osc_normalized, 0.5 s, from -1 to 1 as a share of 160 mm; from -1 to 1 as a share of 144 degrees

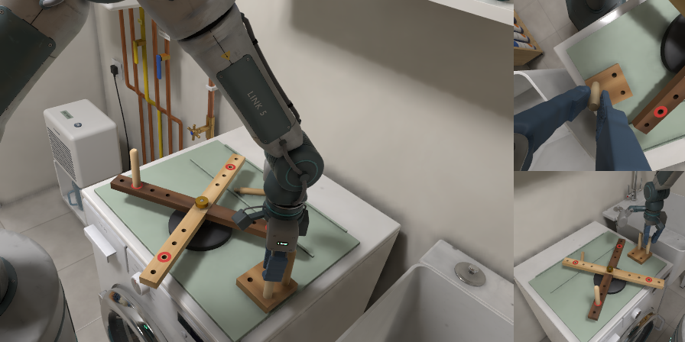R 439 -301 110, 0 0 -100, 81 59 0, 16. Camera -27 -540 716, 67 43 -60, 60 -79 10

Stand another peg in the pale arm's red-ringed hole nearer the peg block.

[-0.019, 0.042, 0.299, 0.000, 0.000, 0.000, 1.00]
